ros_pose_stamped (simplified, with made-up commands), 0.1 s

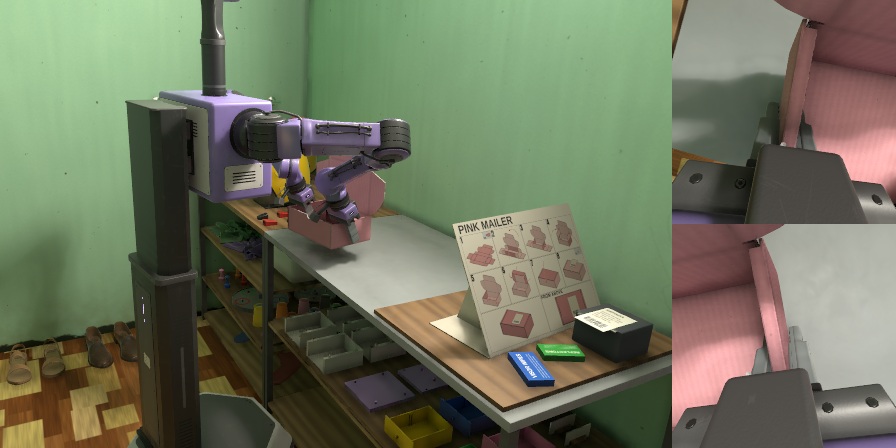R 448 -114 82, 43 0 -90, 1 -100 0, 13. L 448 116 82, 43 1 -90, 1 -100 0, 13. Base. Camera -629 -1421 649, 58 76 -30, 80 -60 4
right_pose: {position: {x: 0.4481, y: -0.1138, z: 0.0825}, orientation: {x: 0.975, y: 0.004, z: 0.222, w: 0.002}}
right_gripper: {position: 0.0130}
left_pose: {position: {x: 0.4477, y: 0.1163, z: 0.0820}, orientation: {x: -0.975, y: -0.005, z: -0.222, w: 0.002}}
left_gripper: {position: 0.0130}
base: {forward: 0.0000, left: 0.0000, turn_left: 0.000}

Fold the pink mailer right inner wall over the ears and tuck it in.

right_pose: {position: {x: 0.4482, y: -0.1124, z: 0.0834}, orientation: {x: 0.975, y: 0.002, z: 0.221, w: 0.002}}
right_gripper: {position: 0.0041}
left_pose: {position: {x: 0.4471, y: 0.1158, z: 0.0822}, orientation: {x: -0.975, y: 0.000, z: -0.223, w: 0.000}}
left_gripper: {position: 0.0063}
base: {forward: 0.0000, left: 0.0000, turn_left: 0.086}
